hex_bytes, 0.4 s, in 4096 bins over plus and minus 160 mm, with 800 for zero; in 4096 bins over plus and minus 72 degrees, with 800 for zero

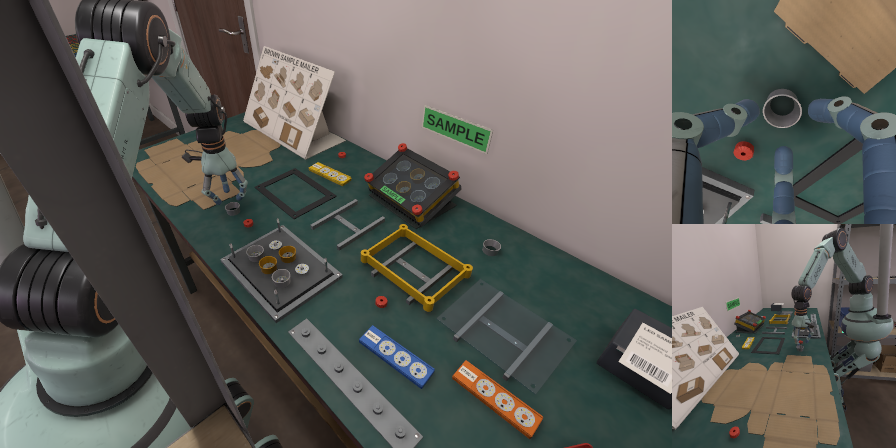R -333 634 881, 0 100 0, 66 -1 75, 48, tips 0 -32 146, 28 16 146, -28 16 147. Base. Camera 694, -2 65 76, 100 4 0

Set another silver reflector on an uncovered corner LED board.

7C57F6921800800800A8E800800800800800800800800800800800800
